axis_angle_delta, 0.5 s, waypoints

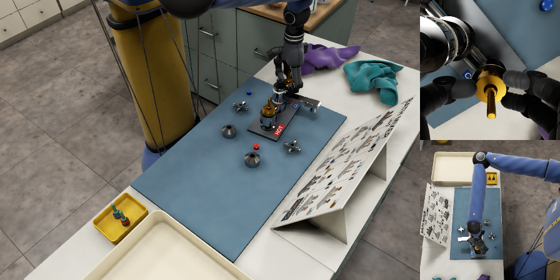R 597 109 92, 0 0 -100, -89 46 0, 29, tips 0 -27 158, 15 24 159, -15 25 160. Camera 1189 -670 885, -54 39 -74, 64 76 -7

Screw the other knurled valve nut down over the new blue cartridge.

position: 0.0 0.1 0.0; rotation: 0.00 0.00 1.00 15.5; gripper: 3.1; thumb: 0.0 -0.2 0.0; index: 0.0 0.2 0.0; middle: 0.0 0.2 0.0
